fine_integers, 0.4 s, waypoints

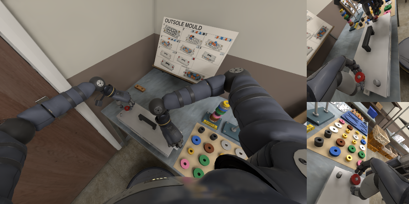R 280 -159 79, 0 0 -100, -88 -48 0, 38, tips 15 20 124, 23 73 125, 7 74 126, -10 40 66, -21 39 60. L 536 50 80, 0 0 -100, 17 99 0, 26, tips 15 -27 124, 24 -68 126, 6 -68 125, -10 -41 57, -22 -41 52. Base. Head -14 52. Camera 123 -17 631, 60 -15 -79, -25 -97 0
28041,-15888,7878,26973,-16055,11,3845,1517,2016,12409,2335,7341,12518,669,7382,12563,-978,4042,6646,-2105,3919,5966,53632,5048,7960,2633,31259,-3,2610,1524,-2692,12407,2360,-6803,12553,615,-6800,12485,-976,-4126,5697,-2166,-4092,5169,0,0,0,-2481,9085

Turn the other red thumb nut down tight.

28015,-15994,7898,26978,-16132,8,3840,1466,1954,12412,2337,7333,12520,672,7385,12564,-981,4058,6595,-2078,3867,5993,53546,5001,7943,15637,27213,69,1137,1614,-3552,12240,2306,-6027,12359,623,-6435,12377,-1026,-4256,5580,-2148,-4130,5075,3,-1,3,-2467,9076
